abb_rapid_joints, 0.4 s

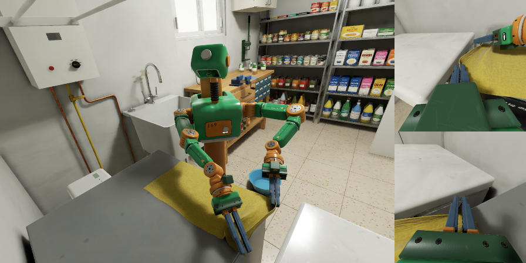R joints 88 -3 -108 26 55 -19 -124, 684 -26 27, 91 20 -37, 21 -98 -1, 7. L joints 102 47 -123 107 -8 -36 110, 557 109 25, 90 -34 -27, -36 -93 -3, 2. Torso joints 645. Camera 951 -117 510, -89 1 -46, 6 99 -9
T_ROB_R: MoveAbsJ [88.4,-3.1,-108.5,26.4,55.0,-19.4,-124.4], vmax, fine, tool0;
T_ROB_R: g_MoveTo 6.9;
T_ROB_L: MoveAbsJ [101.7,47.0,-122.6,107.4,-7.7,-36.2,110.2], vmax, fine, tool0;
T_ROB_L: g_MoveTo 1.9;
Set_torso [645.1];

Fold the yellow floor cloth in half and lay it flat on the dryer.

T_ROB_R: MoveAbsJ [103.6,9.7,-106.2,51.8,57.9,-40.6,-120.1], vmax, fine, tool0;
T_ROB_R: g_MoveTo 0.1;
T_ROB_L: MoveAbsJ [115.3,49.0,-124.4,117.5,1.2,-35.7,106.1], vmax, fine, tool0;
T_ROB_L: g_MoveTo 0.0;
Set_torso [644.2];
